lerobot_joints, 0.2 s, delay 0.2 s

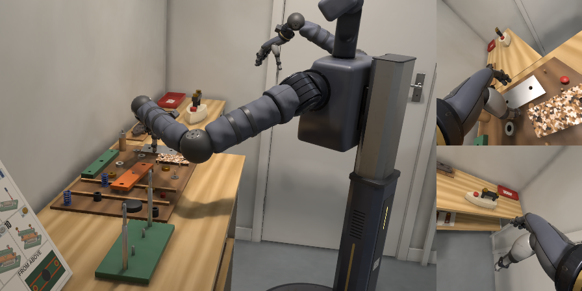R joints 90 65 -61 107 -105 89 -142, 539 -324 279, 0 0 -100, 100 1 0, 96, tips 15 -12 123, 21 106 124, 4 106 125, -13 107 122, -28 104 102. L joints 42 56 -36 86 99 -62 -49, 576 294 55, 12 -18 -98, -51 83 -21, 70, tips 15 -5 124, 24 -90 125, 7 -89 125, -10 -40 66, -21 -39 59. Torso joints 671. Base. Camera -587 1397 621, 59 -74 -33, -77 -64 6
{"right_j1.pos": 89.7, "right_j2.pos": 65.3, "right_j3.pos": -61.3, "right_j4.pos": 107.3, "right_j5.pos": -105.5, "right_j6.pos": 88.6, "right_j7.pos": -142.0, "right_grip.pos": 100, "right_thumb_x.pos": 14.9, "right_thumb_y.pos": -12.0, "right_thumb_z.pos": 123.1, "right_index_x.pos": 21.1, "right_index_y.pos": 105.6, "right_index_z.pos": 124.2, "right_middle_x.pos": 3.9, "right_middle_y.pos": 106.3, "right_middle_z.pos": 125.3, "right_ring_x.pos": -12.5, "right_ring_y.pos": 106.7, "right_ring_z.pos": 121.6, "right_little_x.pos": -28.2, "right_little_y.pos": 104.4, "right_little_z.pos": 102.2, "left_j1.pos": 41.8, "left_j2.pos": 56.1, "left_j3.pos": -36.4, "left_j4.pos": 86.4, "left_j5.pos": 99.3, "left_j6.pos": -62.0, "left_j7.pos": -48.6, "left_grip.pos": 72, "left_thumb_x.pos": 15.0, "left_thumb_y.pos": -5.0, "left_thumb_z.pos": 124.5, "left_index_x.pos": 23.6, "left_index_y.pos": -89.6, "left_index_z.pos": 125.4, "left_middle_x.pos": 6.6, "left_middle_y.pos": -89.4, "left_middle_z.pos": 125.1, "left_ring_x.pos": -10.1, "left_ring_y.pos": -40.1, "left_ring_z.pos": 65.7, "left_little_x.pos": -21.3, "left_little_y.pos": -39.1, "left_little_z.pos": 59.3, "t1.pos": 671.1, "forward.pos": 0.0, "left.pos": 0.0, "turn_left.pos": 0.0}

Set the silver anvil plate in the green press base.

{"right_j1.pos": 89.7, "right_j2.pos": 65.3, "right_j3.pos": -61.3, "right_j4.pos": 107.3, "right_j5.pos": -105.5, "right_j6.pos": 88.6, "right_j7.pos": -142.0, "right_grip.pos": 100, "right_thumb_x.pos": 14.9, "right_thumb_y.pos": -12.0, "right_thumb_z.pos": 123.1, "right_index_x.pos": 21.1, "right_index_y.pos": 105.6, "right_index_z.pos": 124.2, "right_middle_x.pos": 3.9, "right_middle_y.pos": 106.3, "right_middle_z.pos": 125.3, "right_ring_x.pos": -12.6, "right_ring_y.pos": 106.7, "right_ring_z.pos": 121.6, "right_little_x.pos": -28.2, "right_little_y.pos": 104.3, "right_little_z.pos": 102.2, "left_j1.pos": 41.4, "left_j2.pos": 56.0, "left_j3.pos": -36.8, "left_j4.pos": 87.1, "left_j5.pos": 97.9, "left_j6.pos": -61.0, "left_j7.pos": -48.0, "left_grip.pos": 74, "left_thumb_x.pos": 15.1, "left_thumb_y.pos": -3.7, "left_thumb_z.pos": 124.4, "left_index_x.pos": 23.6, "left_index_y.pos": -90.2, "left_index_z.pos": 125.3, "left_middle_x.pos": 6.8, "left_middle_y.pos": -89.9, "left_middle_z.pos": 125.1, "left_ring_x.pos": -10.2, "left_ring_y.pos": -40.2, "left_ring_z.pos": 65.6, "left_little_x.pos": -20.8, "left_little_y.pos": -39.4, "left_little_z.pos": 59.4, "t1.pos": 671.1, "forward.pos": 0.0, "left.pos": 0.0, "turn_left.pos": 0.0}
